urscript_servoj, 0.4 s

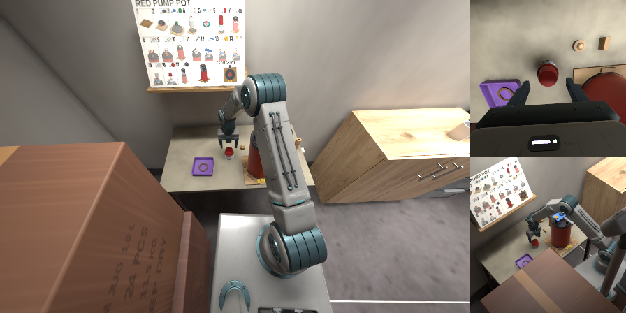R joints -17 50 7 92 -9 39 24, 579 210 805, -1 0 -100, 8 -100 0, 74. Torso joints 510. Base. Head 2 54. Camera -3 153 1512, 58 2 -81, 4 -100 0
servoj([-0.2920, 0.8665, 0.1300, 1.6073, -0.1505, 0.6817, 0.4131])
rq_move(83)
set_torso([0.510])
set_base([0.000, 0.000, 0.0000])
set_head([0.0383, 0.9477])

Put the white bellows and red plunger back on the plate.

servoj([-0.2943, 0.8827, 0.1274, 1.6046, -0.1540, 0.6688, 0.4116])
set_base([0.000, 0.000, 0.0001])
